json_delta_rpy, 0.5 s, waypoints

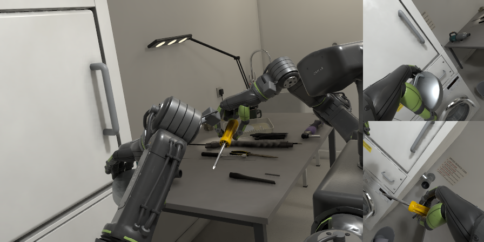R 418 -183 423, 30 7 -95, 92 25 31, 25, tips 15 26 124, 24 66 125, 6 66 125, -10 43 56, -22 41 51. L 420 182 427, 30 -8 -95, -92 25 -31, 96, tips 15 15 121, 21 -109 122, 4 -109 125, -12 -106 122, -28 -106 100. Base. Camera -71 684 713, 58 -78 -23, -81 -56 -14

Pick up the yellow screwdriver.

{"right": {"position": {"x": -0.2, "y": -2.2, "z": 0.1}, "rotation": {"roll": 0.2, "pitch": 0.0, "yaw": 0.0}, "grip": 0.11, "thumb": {"thumb_x": 0.9, "thumb_y": 16.0, "thumb_z": -4.1}, "index": {"index_x": -0.9, "index_y": -7.1, "index_z": -1.7}, "middle": {"middle_x": -0.2, "middle_y": -7.1, "middle_z": -2.5}, "ring": {"ring_x": -0.4, "ring_y": -0.5, "ring_z": -0.4}, "little": {"little_x": 0.4, "little_y": 0.0, "little_z": -0.1}}, "left": {"position": {"x": -0.2, "y": -2.1, "z": 0.8}, "rotation": {"roll": 0.1, "pitch": 0.0, "yaw": 0.0}, "grip": 0.97, "thumb": {"thumb_x": -2.1, "thumb_y": -10.0, "thumb_z": 2.0}, "index": {"index_x": -0.6, "index_y": 3.6, "index_z": 1.1}, "middle": {"middle_x": -0.4, "middle_y": 8.4, "middle_z": 1.2}, "ring": {"ring_x": 0.5, "ring_y": 5.0, "ring_z": 1.2}, "little": {"little_x": 0.5, "little_y": 1.0, "little_z": 1.4}}, "base": {"forward": 0.0, "left": 7.1, "turn_left": 0.0}}
